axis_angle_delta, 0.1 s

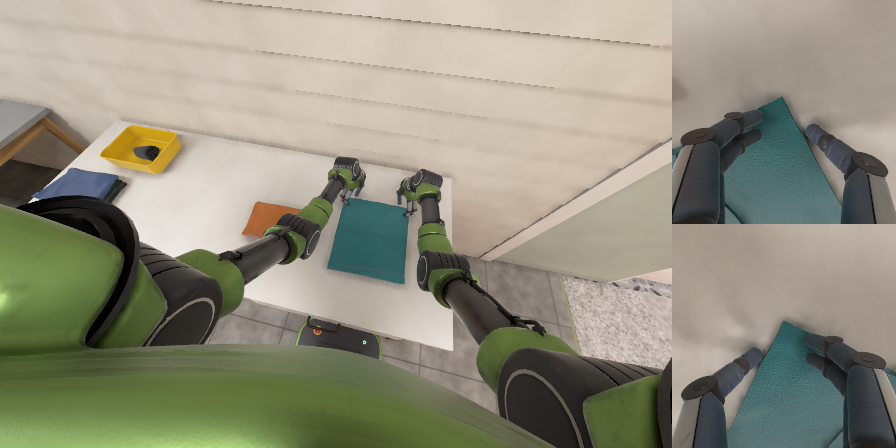R 691 -155 823, -9 -6 -99, -85 -52 11, 48, tips 0 -33 146, 12 32 147, -12 32 147. L 692 79 823, -9 6 -99, 83 -54 -11, 48, tips 0 33 145, 12 -32 147, -12 -32 147. Base. Camera 99 14 1658, 47 11 -88, 22 -97 0

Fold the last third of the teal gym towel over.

right position: 0.0 0.1 -0.2; gripper: 4.8; thumb: 0.0 -0.1 0.0; index: 0.0 0.0 0.0; middle: 0.0 0.0 0.0
left position: 0.0 0.0 -0.2; gripper: 4.8; thumb: 0.0 0.0 0.0; index: 0.0 0.0 0.0; middle: 0.0 0.0 0.0
base: 0.0 0.0 0.0
